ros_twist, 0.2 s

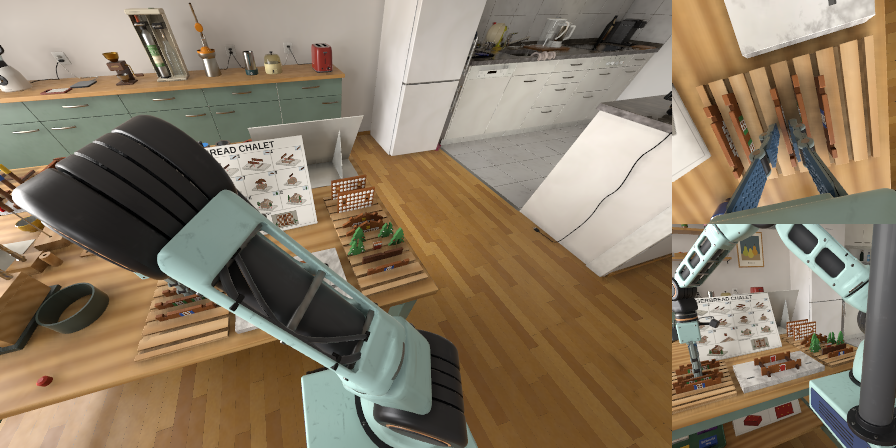R 380 445 837, 2 0 -100, -100 -6 -2, 20. Base. Camera -1 118 1387, 68 -15 -72, -21 -98 0

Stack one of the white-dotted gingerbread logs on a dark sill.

twist: {linear: {x: 0.000, y: 0.003, z: 0.000}, angular: {x: 0.00, y: 0.00, z: 0.00}}
gripper: {position: 0.020}
cmd_vel: {linear: {x: 0.000, y: 0.000}, angular: {z: 0.00}}
